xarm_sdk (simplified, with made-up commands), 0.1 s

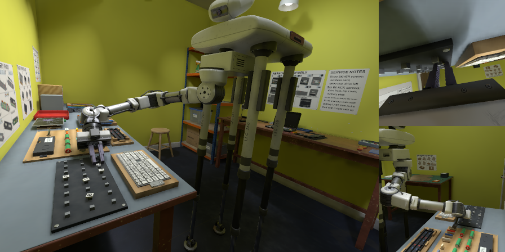R 714 -33 15, 1 82 -57, -100 1 0, 14. Base. Camera 803 602 284, -59 -78 -21, -81 59 8
arm.set_servo_cartesian([713.6, -33.2, 15.2, 180.0, 55.6, -90.5])
arm.set_gripper_position(110)
base.move(0.0, 0.0, 0.0)

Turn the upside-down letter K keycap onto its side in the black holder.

arm.set_servo_cartesian([713.6, -33.2, 24.2, 180.0, 55.5, -90.5])
arm.set_gripper_position(79)
base.move(-0.1, -0.1, 0.0)
